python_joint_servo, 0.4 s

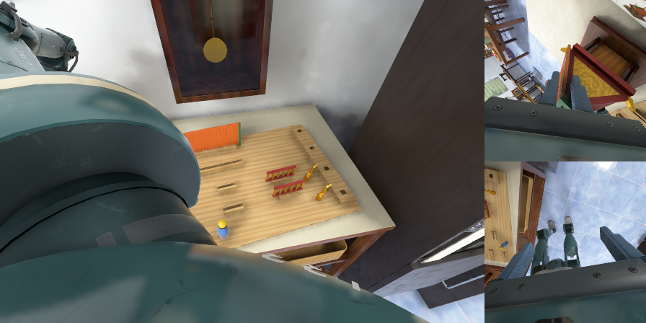R joints 126 44 -98 109 -60 97 -114, 382 -166 455, 0 0 -100, 0 -100 0, 110. L joints 24 99 -80 41 -72 97 12, -15 755 245, -68 -23 -69, 72 -34 -60, 20. Torso joints 461. Base. Head 49 49. Camera 81 59 627, 44 50 -75, 75 -66 0
right.servo_j([2.200, 0.762, -1.716, 1.906, -1.047, 1.700, -1.997])
right.gripper.move(0.110)
left.servo_j([0.418, 1.725, -1.395, 0.712, -1.265, 1.688, 0.203])
left.gripper.move(0.020)
torso.move(0.461)
base.move(0.000, 0.000, 0.000)
head.move(0.851, 0.848)

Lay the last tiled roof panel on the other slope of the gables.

left.servo_j([0.441, 1.851, -1.319, 1.008, -1.347, 1.565, 0.303])
left.gripper.move(0.028)
